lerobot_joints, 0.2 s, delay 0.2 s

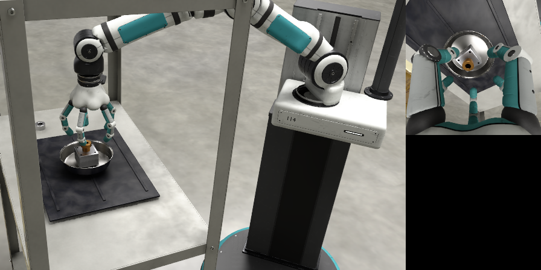R joints 56 50 64 0 66 -101, 441 -568 983, 0 -1 -100, 71 70 0, 92, tips 0 -55 146, 51 -17 146, 32 44 146, -32 44 146, -51 -17 146. Torso joints 698. Camera 1482 46 1698, -83 -23 -51, -32 94 9
{"j1.pos": 56.1, "j2.pos": 49.8, "j3.pos": 64.0, "j4.pos": -0.1, "j5.pos": 65.8, "j6.pos": -100.8, "grip.pos": 58, "thumb_x.pos": 0.0, "thumb_y.pos": -54.6, "thumb_z.pos": 146.3, "index_x.pos": 51.3, "index_y.pos": -16.5, "index_z.pos": 146.2, "middle_x.pos": 31.7, "middle_y.pos": 43.5, "middle_z.pos": 146.2, "ring_x.pos": -31.6, "ring_y.pos": 43.6, "ring_z.pos": 146.2, "little_x.pos": -51.4, "little_y.pos": -16.8, "little_z.pos": 146.2, "t1.pos": 697.9}

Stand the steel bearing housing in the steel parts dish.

{"j1.pos": 56.1, "j2.pos": 46.7, "j3.pos": 67.1, "j4.pos": -0.1, "j5.pos": 66.1, "j6.pos": -100.9, "grip.pos": 64, "thumb_x.pos": 0.0, "thumb_y.pos": -57.6, "thumb_z.pos": 146.2, "index_x.pos": 54.9, "index_y.pos": -17.6, "index_z.pos": 146.2, "middle_x.pos": 34.2, "middle_y.pos": 46.7, "middle_z.pos": 146.1, "ring_x.pos": -34.1, "ring_y.pos": 46.6, "ring_z.pos": 146.1, "little_x.pos": -55.6, "little_y.pos": -18.1, "little_z.pos": 146.2, "t1.pos": 697.8}
